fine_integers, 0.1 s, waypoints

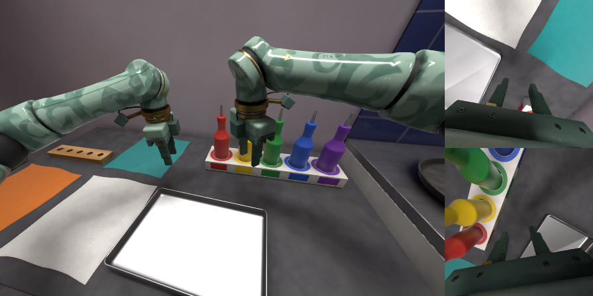R 547 9 994, 6 -7 -100, -79 -61 -1, 43. L 547 244 959, 2 -4 -100, 97 24 1, 43. Base. Camera 225 18 1234, 81 16 -57, 20 -98 0
54716,921,99416,27855,-13668,1367,4306,54732,24406,95874,19150,24385,-291,4297,0,0,0

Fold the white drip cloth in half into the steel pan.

54601,2911,97979,26816,-15857,1098,4306,54383,25995,94314,20942,23163,-105,4297,1,-59,0
